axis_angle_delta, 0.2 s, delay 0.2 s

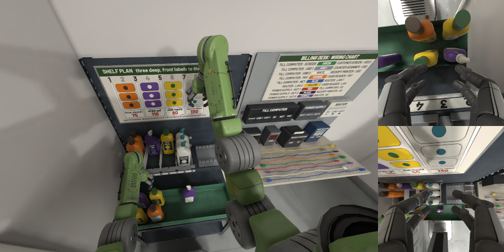R 647 -110 1386, 40 6 -91, 0 -100 -6, 45, tips 18 -30 147, 18 30 146, -18 30 147, -18 -30 147. L 504 234 895, -7 1 -100, 12 99 0, 53, tips 18 35 146, 18 -35 146, -18 -35 146, -18 34 147. Base. Camera 119 -5 1695, 75 -8 -65, -11 -99 0

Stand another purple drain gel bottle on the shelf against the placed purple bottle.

right position: 0.0 -0.3 0.0; gripper: 4.5; index: 0.0 0.0 0.0; middle: 0.0 0.0 0.0; ring: 0.0 0.0 0.0
left position: 0.0 -0.2 0.1; gripper: 5.4; thumb: 0.0 0.0 0.0; index: 0.0 0.0 0.0; middle: 0.0 0.0 0.0; ring: 0.0 0.1 0.0
base: 0.1 6.4 -0.1
